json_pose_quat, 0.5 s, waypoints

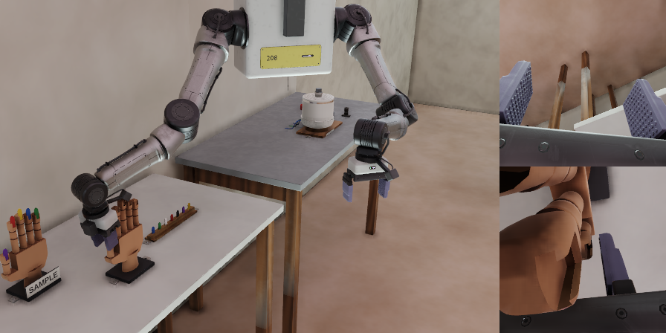R 423 -641 922, -15 16 -98, 70 71 0, 34. L 576 53 1051, 0 0 -100, 0 -100 0, 94. Camera 1875 -636 1719, -89 25 -38, 27 96 0
{"right": {"position": [0.423, -0.641, 0.922], "rotation": [0.101, -0.379, -0.919, -0.044], "gripper": 0.034}, "left": {"position": [0.576, 0.053, 1.051], "rotation": [0.000, 1.000, 0.000, 0.000], "gripper": 0.094}}

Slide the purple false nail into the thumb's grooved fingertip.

{"right": {"position": [0.404, -0.626, 1.042], "rotation": [0.100, -0.379, -0.919, -0.044], "gripper": 0.036}, "left": {"rotation": [0.000, 1.000, 0.001, 0.000]}}
